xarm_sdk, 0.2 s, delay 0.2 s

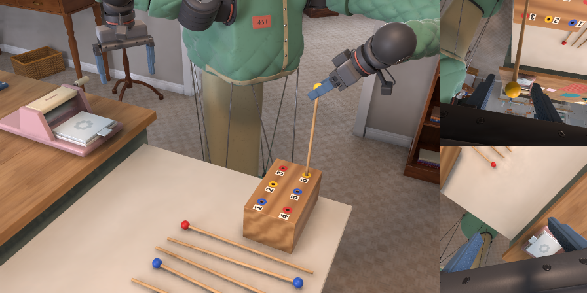R 402 -579 1193, 0 0 -100, 0 -100 0, 110. L 634 -167 1160, -61 -36 -71, 50 -87 0, 61. Camera 1373 -795 1635, -74 36 -57, 44 90 -1
right.set_servo_cartesian([402.2, -578.6, 1193.0, -179.9, 0.1, 0.0])
right.set_gripper_position(850)
left.set_servo_cartesian([633.5, -166.5, 1159.5, 179.7, 44.9, 29.8])
left.set_gripper_position(468)

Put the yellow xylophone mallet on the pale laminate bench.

right.set_servo_cartesian([402.2, -578.6, 1193.1, -179.9, 0.1, 0.0])
left.set_servo_cartesian([633.1, -166.1, 1160.0, 179.7, 44.9, 29.9])
left.set_gripper_position(159)
